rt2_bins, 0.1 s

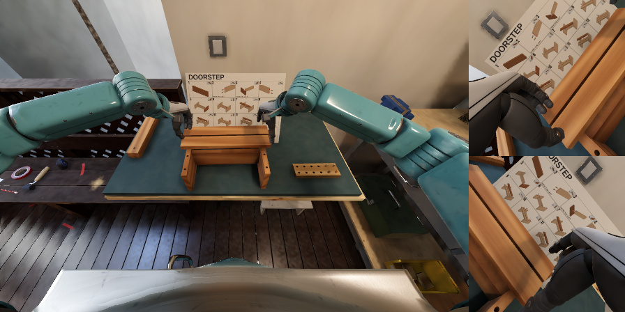R 534 -110 207, 0 0 -100, 96 29 0, 71, tips 15 -11 123, 15 105 124, 6 43 77. L 526 173 207, 0 0 -100, -97 23 0, 37, tips 15 -21 124, 21 -73 126, 4 -73 126. Base. Head 0 52. Camera 114 0 583, 62 0 -78, 0 -100 0

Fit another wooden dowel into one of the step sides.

0 128 128 128 128 128 128 64 128 128 128 128 128 128 128 128 128 128 128 128 128 128 128 158 128 128 128 128 128 128 128 128 128 128 128 128 128 128
